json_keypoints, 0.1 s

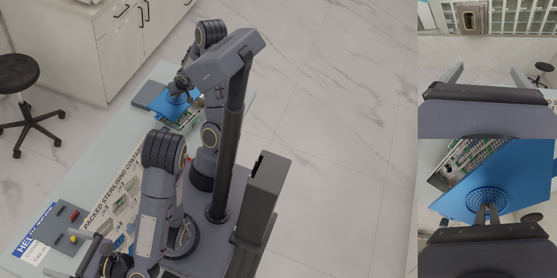R 378 -496 139, 34 -26 -90, 62 79 1, 9. L 249 414 419, 99 15 -7, 15 -98 -10, 110. Base. Camera -220 701 1421, 22 -61 -76, -91 -40 6
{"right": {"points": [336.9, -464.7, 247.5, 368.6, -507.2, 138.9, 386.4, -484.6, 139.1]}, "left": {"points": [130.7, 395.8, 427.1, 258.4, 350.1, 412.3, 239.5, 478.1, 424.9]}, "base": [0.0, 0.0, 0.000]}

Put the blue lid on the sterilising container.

{"right": {"points": [314.1, -457.6, 236.3, 347.9, -497.6, 127.9, 360.7, -482.0, 128.0]}, "left": {"points": [130.6, 395.9, 427.0, 258.3, 350.1, 412.3, 239.5, 478.1, 424.9]}, "base": [-0.2, -0.1, 0.000]}
